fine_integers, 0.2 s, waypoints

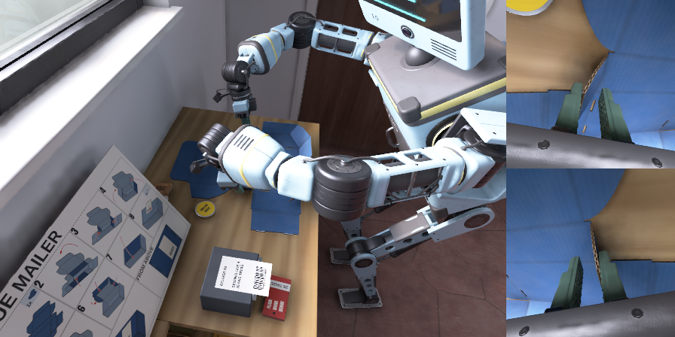R 559 -120 51, -22 28 -94, -9 -96 -26, 20. L 580 132 52, -26 -23 -94, -9 -96 26, 21. Base. Camera 569 749 719, -3 -72 -70, -100 0 4
55883,-11985,5086,-28471,854,3356,2029,57968,13155,5203,28585,-1799,-3608,2099,0,0,0

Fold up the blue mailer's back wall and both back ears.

56458,-11456,4587,-29476,1017,4823,1629,58448,12541,4702,29638,-1734,-5003,1599,14,-4,0
